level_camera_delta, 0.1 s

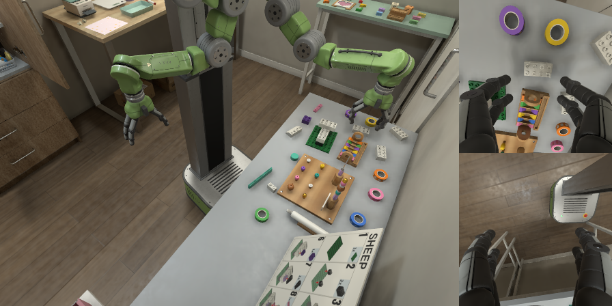R -311 684 694, 0 100 0, 74 0 67, 126, tips 18 -74 147, 18 74 147, -18 74 147, -18 -74 147. L 539 708 763, -1 100 0, 91 1 -41, 80, tips 18 48 146, 18 -49 146, -18 -48 147, -18 47 146. Base. Camera 786, 0 76 65, 100 0 0

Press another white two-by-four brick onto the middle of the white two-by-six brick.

R500500500 L504508500500506499501t500500500i500500500m500500499r500500500
